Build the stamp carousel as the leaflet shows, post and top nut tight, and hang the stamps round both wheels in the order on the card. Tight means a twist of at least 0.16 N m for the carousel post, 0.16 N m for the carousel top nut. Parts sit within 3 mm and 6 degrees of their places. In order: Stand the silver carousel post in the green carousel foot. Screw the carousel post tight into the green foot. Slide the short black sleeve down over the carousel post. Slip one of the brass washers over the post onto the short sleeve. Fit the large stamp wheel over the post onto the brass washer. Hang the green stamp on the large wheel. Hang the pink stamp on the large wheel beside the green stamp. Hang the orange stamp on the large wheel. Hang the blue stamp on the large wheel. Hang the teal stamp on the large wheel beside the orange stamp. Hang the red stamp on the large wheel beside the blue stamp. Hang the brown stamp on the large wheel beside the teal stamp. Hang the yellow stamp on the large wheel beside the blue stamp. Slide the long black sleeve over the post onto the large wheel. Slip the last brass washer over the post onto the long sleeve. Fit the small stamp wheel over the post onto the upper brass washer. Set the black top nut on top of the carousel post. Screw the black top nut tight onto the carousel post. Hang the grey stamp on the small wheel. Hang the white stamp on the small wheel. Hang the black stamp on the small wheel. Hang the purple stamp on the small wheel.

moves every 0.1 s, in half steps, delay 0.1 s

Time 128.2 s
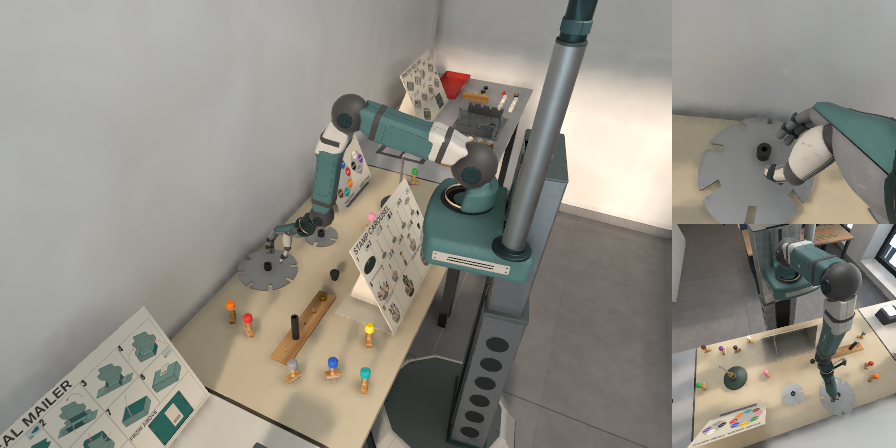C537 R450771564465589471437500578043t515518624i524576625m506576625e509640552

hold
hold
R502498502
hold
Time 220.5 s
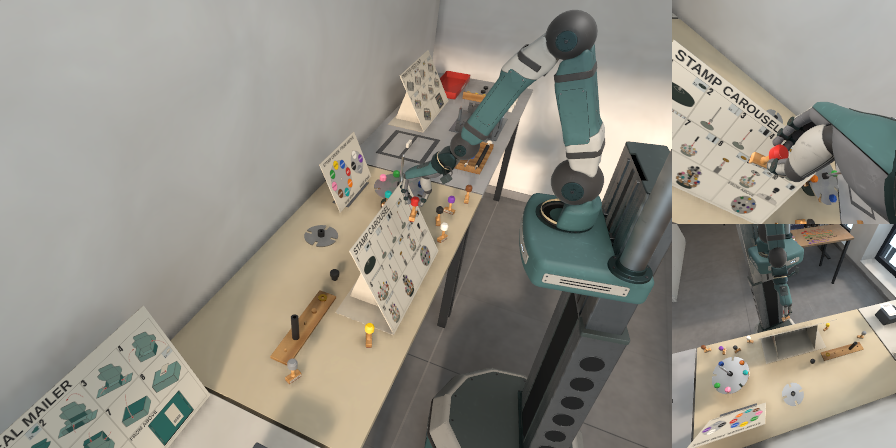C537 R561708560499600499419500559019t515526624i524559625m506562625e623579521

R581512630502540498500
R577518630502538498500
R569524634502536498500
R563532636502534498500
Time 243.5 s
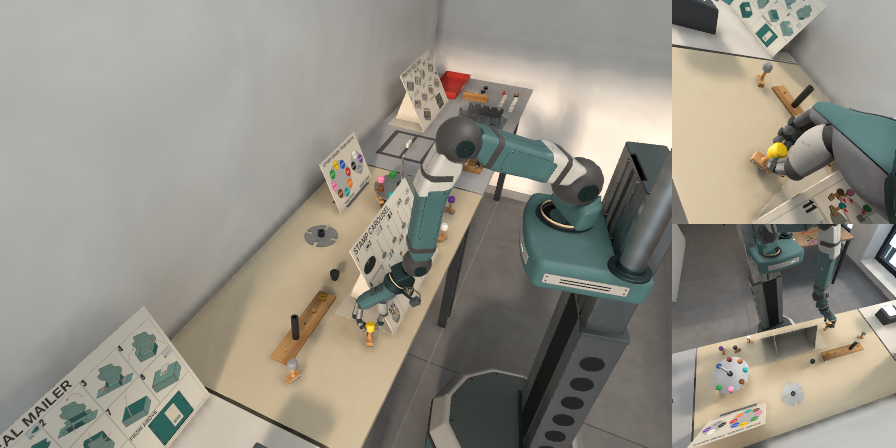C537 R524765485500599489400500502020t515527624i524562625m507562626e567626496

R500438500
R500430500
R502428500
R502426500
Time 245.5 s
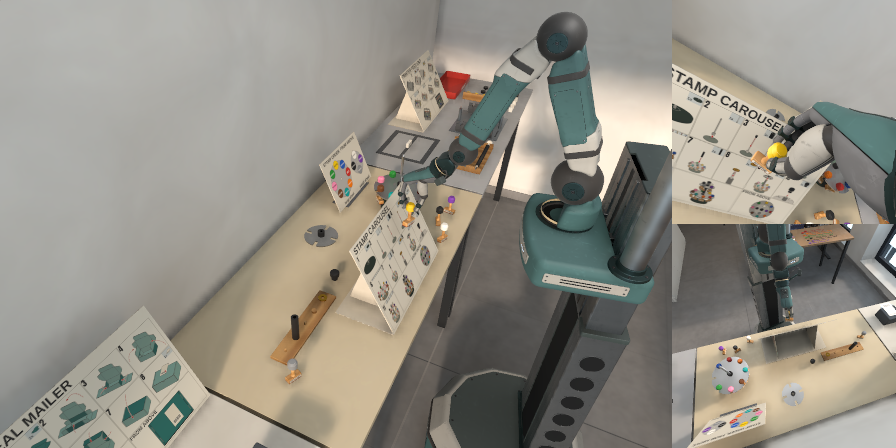C537 R558710558492599491428500569019t516527625i524562626m506561626e620580522

R567490642502540498500
R560494645502538498500
R552498649502534498500
R546504651502532500500
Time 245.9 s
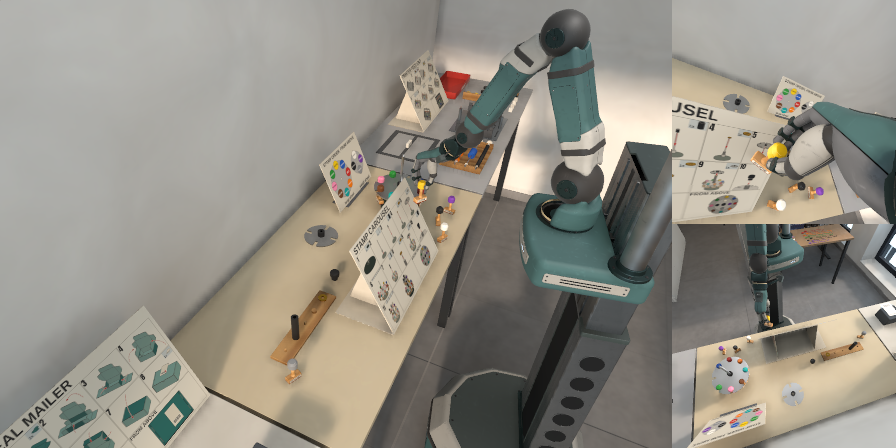C537 R569709585490599493448501585019t516527625i524562626m506561626e623582531

R540508654502528500500
R536512652502526500500
R532516652502522500500
R530520650502520500500
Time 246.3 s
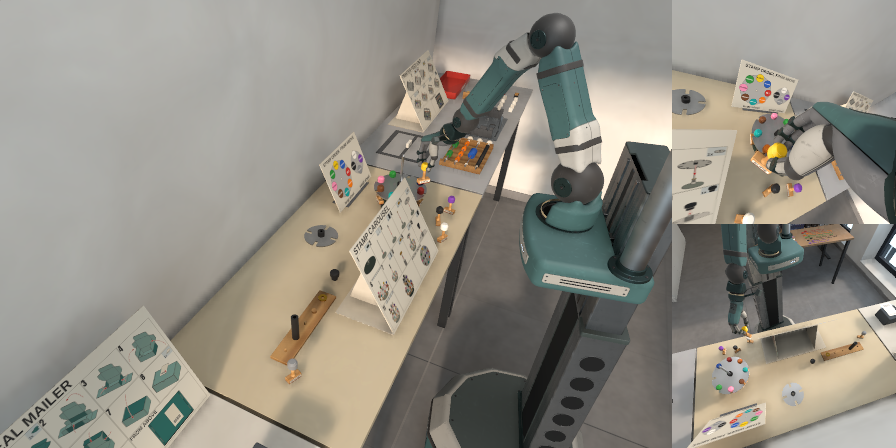C537 R575711615489599495464501593019t516527625i524562626m506561626e621589546

R526524650502518500500t499511497i499495498
R522530649502516500500
R516538647502514500500
R512544643502512500500
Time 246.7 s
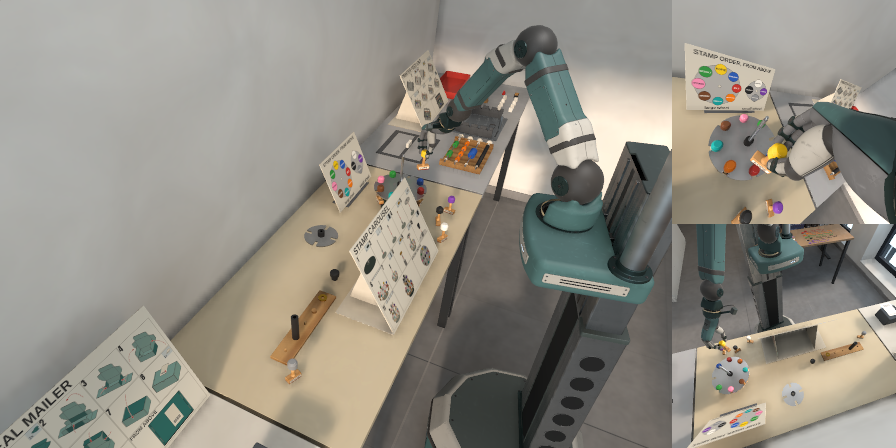C537 R578717644489599496475501597019t515527624i524562625m506561626e620602562

R509550641502510500500
R503556638502508500500
R497566624504506500500
R494574606504504500500
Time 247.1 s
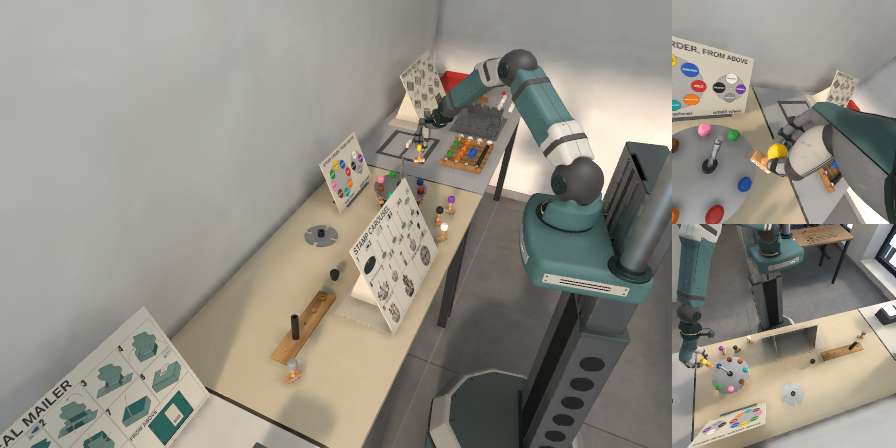C537 R579727671489599496481501598019t515527624i524562625m506561626e618623578

R496584576
R497588548
R499588524
R500580508
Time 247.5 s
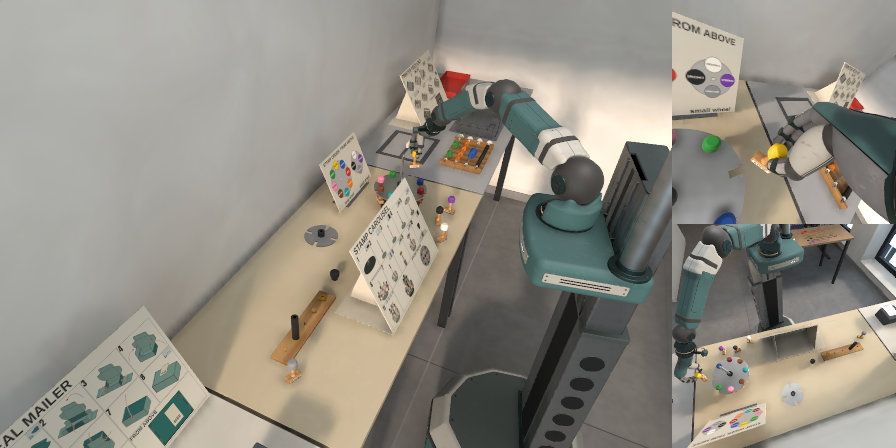C537 R578744682489599497482501598019t515527624i524562625m506561626e617646585

R500560502502502502500t501511497i499497499m500492496
R500538500
R500518500
hold
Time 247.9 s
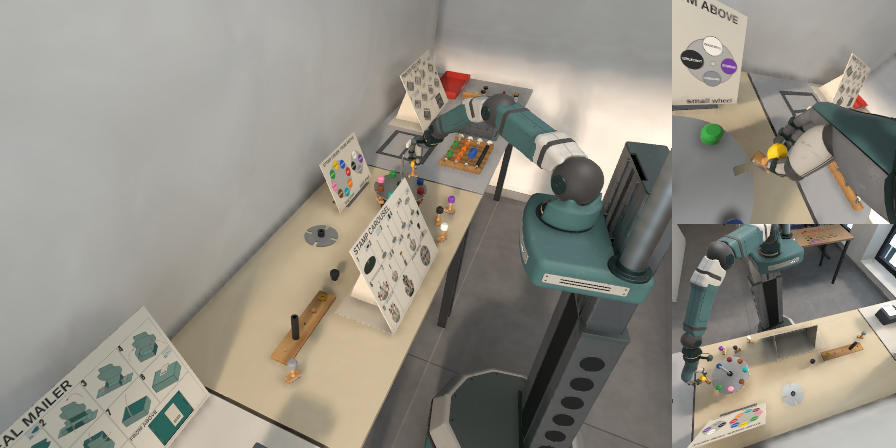C537 R578753683488599498482500598020t515527624i524562625m506561625e617653586

hold
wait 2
R494500494502498498500
R489500485502494498500
R483500475502494498500
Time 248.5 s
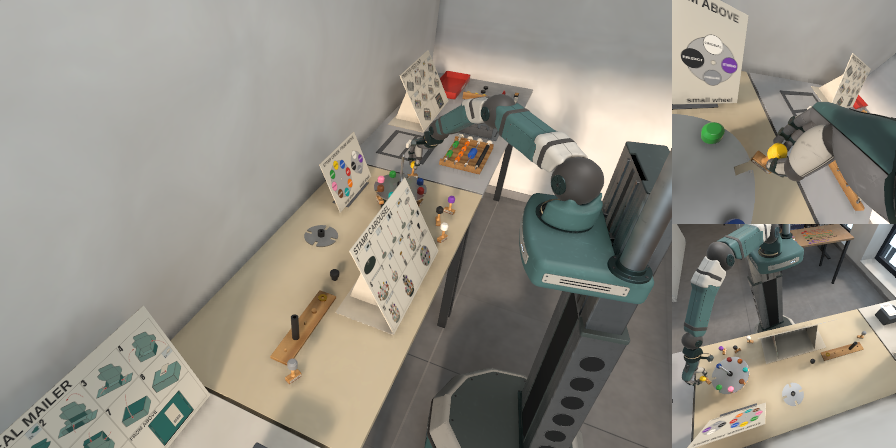C537 R577753682489599498481499598020t516527624i524562625m506561625e616652586

R482500467500494498500
R482500467500494498500
R484500469500494500500
R485500473
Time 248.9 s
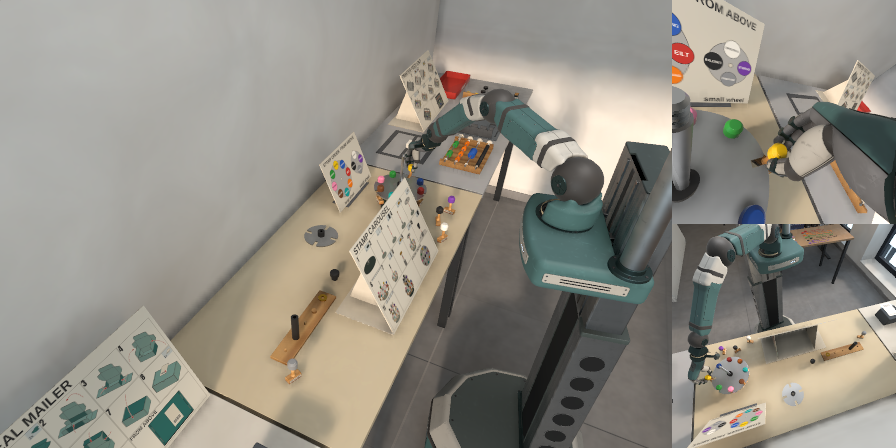C537 R574753676490599499477499597020t516527624i524562625m506561625e614647584

R489502475
R501508480498502502500
R513512481496504502500
R525514477496508502500
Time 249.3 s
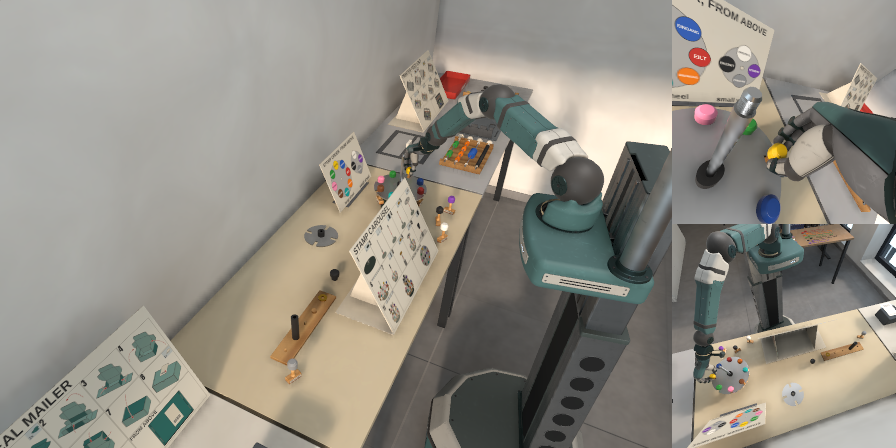C537 R573754671489599498477499597020t516527624i524562625m506561625e614644584

R532510472496508502500
R532506464496506502500
R528502457
R522500455500502500500
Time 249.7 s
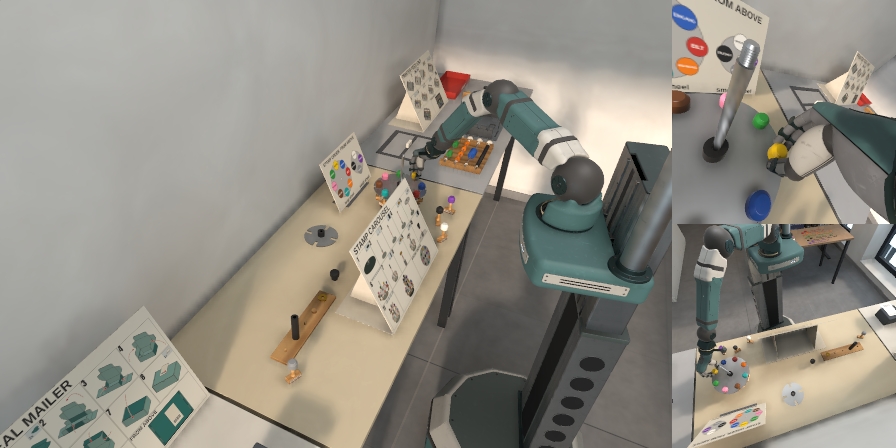C537 R579756665488599496481501598020t516527624i524562625m506561625e616638583

R517500453
R511500450500498500500
R503500448
R497500450498496500500
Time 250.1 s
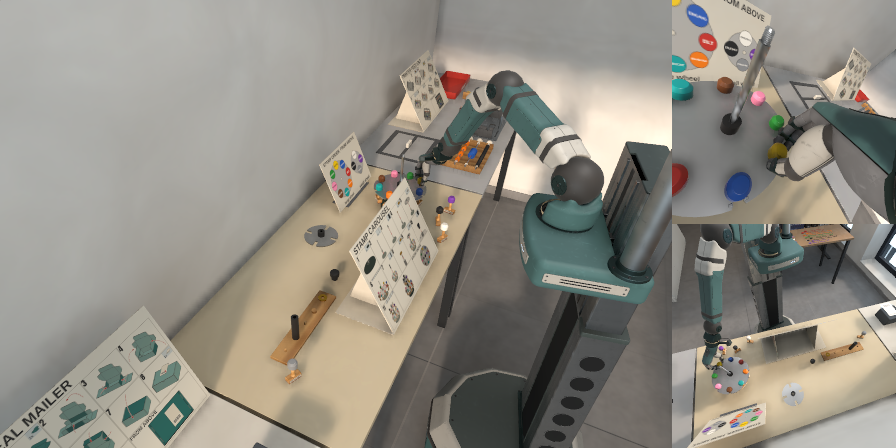C537 R582756655487599497481501598020t516527624i524562625m506561625e616632581

R491500451498496500500
R483500451498494500500
R476500453500492500500
R470500456500492500500
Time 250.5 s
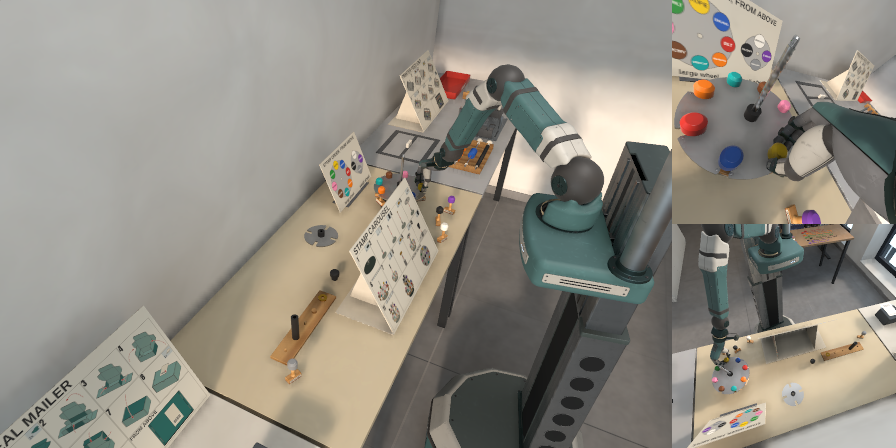C537 R580756645488599496478501597020t516527624i524562625m506561625e613628578

R466500462500492500500
R462500468498490500500
R459502472500490500500
R463504478502490498500
